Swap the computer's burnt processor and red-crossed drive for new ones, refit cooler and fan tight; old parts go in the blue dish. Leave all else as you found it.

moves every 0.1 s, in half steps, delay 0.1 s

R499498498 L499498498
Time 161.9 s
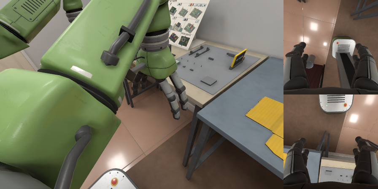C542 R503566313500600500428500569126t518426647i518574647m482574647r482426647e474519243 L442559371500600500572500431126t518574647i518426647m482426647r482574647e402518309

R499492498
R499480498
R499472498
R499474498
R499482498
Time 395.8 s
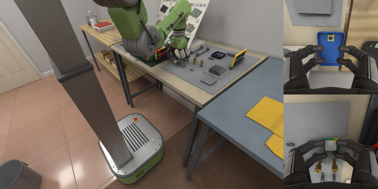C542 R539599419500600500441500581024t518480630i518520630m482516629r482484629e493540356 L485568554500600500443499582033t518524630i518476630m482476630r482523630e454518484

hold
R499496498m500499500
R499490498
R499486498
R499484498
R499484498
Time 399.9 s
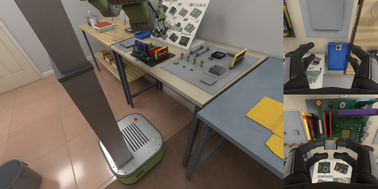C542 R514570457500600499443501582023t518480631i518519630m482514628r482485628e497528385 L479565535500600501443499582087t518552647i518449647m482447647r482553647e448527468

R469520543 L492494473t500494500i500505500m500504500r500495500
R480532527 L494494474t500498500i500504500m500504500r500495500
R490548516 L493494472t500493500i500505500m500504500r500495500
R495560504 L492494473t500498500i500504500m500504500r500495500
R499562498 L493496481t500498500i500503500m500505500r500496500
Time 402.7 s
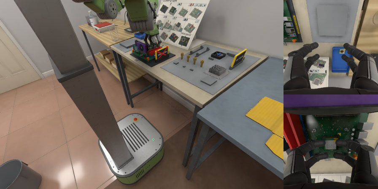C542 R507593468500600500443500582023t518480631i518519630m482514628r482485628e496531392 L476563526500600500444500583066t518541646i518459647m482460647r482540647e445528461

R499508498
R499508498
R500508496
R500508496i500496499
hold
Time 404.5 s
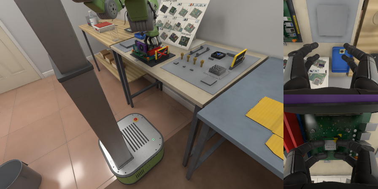C542 R507595469500600500443500582026t518479631i518521631m482516628r482484628e496531392 L476563526500600500444500583066t518541646i518459647m482460647r482540647e445528461

R499456498502502499500t500498500i500503500r500495502
R499434498i500500499m500504501r500496501
R499422498t500501500i500499500r500498501 L501498493t500499500i500501500m500501500r500499500
R504422494 L508498479
R509428491 L516500459t500497500i500503500m500503500r500497500
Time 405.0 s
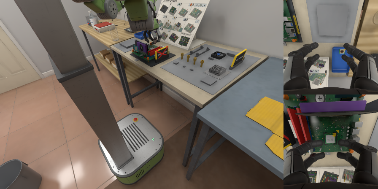C542 R507583468500600501443499582033t518475631i518524630m482523630r482477630e496530392 L477563526500600500444500583066t518541646i518459647m482460647r482540647e445528461

R519442484e503490507 L526502437t500497500i500505500m500504500r500495500e495494456
R532460474 L533500420t500495499i500508499m500508499r500492499
R550476461 L539500409t500496500i500503500m500503500r500497500
R565490450 L542504405t500496500i500504500m500504500r500496500
R579494443 L542504405t500499501i500502501r500498501
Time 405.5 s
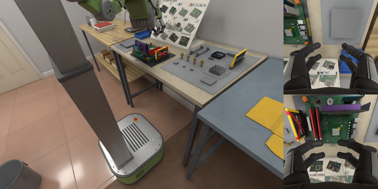C542 R514570463500600501443499582032t518476631i518524631m482524630r482477630e498528390 L484564510500600501444499583054t518536646i518466646m482466646r482534646e443528449

R589496436497498499500 L542504405t500499500i500503500m500503500r500497500
R590496433 L542502405t500494499i500508499m500508499r500492499
R591498431 L541504403t500495500i500504500m500504500r500496500
R592498432 L542504405t500496500i500503500m500503500r500497500
R592498432 L542504405t500499500i500502500m500502500r500498500
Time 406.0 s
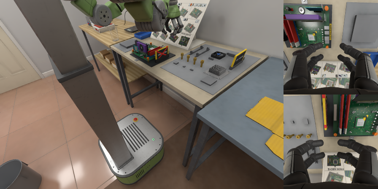C542 R537569447500600501443499582032t518476631i518524631m482524630r482477630e504529381 L495565485500600501444499583042t518530646i518472646m482472646r482527646e440531438

R592496432 L542502405t500496499i500508498m500508498r500492498
R592496432 L541504403t500496500i500504500m500504500r500496500
R590496433 L542504405497498499500i500503501m500503501r500497501
R590496433499498498500 L542502405t500497501i500502501m500502501r500498501
R590496433 L542502405t500496501i500504501m500504501r500496501
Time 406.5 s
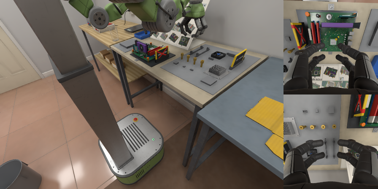C542 R561568429500600500442499582032t518476631i518524631m482524630r482477630e511528375 L506566460500600501443499582032t518525646i518477646m482477646r482523646e439532434

R590496433 L541504408t500496500i500505500m500504500r500495500
R590496433 L537504419t500495500m500504500r500497500
R590496433 L529508431t500496499i500504499m500504499r500496499
R590496433 L521518450t500494498i500508497m500509497r500491497
R588496434e552470489 L513528467t500499500i500501500m500500501r500499500
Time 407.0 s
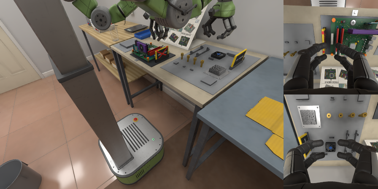C542 R586568412499600500442499581032t518476631i518524631m482524630r482477630e523525372 L516567438500600501443499582020t518519646i518483646m482482646r482518647e445533432

R582494439 L507532481t500498499i500503499m500503499r500497499
R570494447501498497500 L502532490t500501501i500498501m500498501r500503501
R555494461 L499520498t500499500i500501500m500502499r500499500
R537496471 Lt500496499i500506498m500506498r500494498
R517496485 Lt500500501i500498501m500498501r500502501
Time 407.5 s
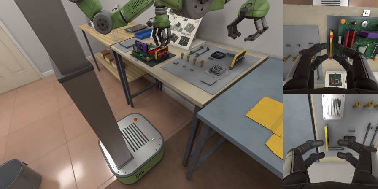C542 R607567397500600501441499581032t518476631i518524631m482524630r482477630e536519369 L519575433500600500443500582015t518516646i518486646m482486646r482514646e446537431

Lt500501501
Lm500496502
R496498502
hold
hold
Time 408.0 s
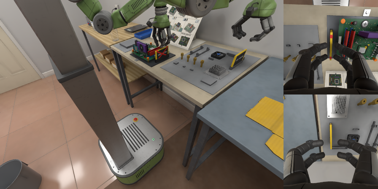C542 R609567395500600501441500581032t518476631i518524631m482524630r482477630e537518369 L519575433500600500443500582016t518516646i518484646m482484647r482516647e445537431

R497498504 L496500502
R495498504
L496500502
hold
hold
hold
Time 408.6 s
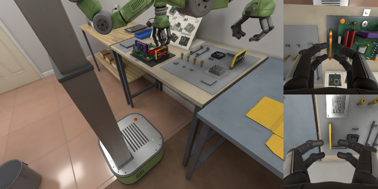C542 R609567396500600501441500581032t518476631i518524631m482524630r482477630e537518369 L519575433500600500443500582016t518516646i518484646m482484647r482516647e445538431

Rt500498502i500502502m500502503r500498502
Rt500488510i500512511m500512511r500487511
Rt500470517i500530517m500530517r500469517
Rt500460513i500537513m500537513r500462513
Rt500465504i500531505m500532505r500469505
Rt500480499i500521499m500521499r500479499
hold
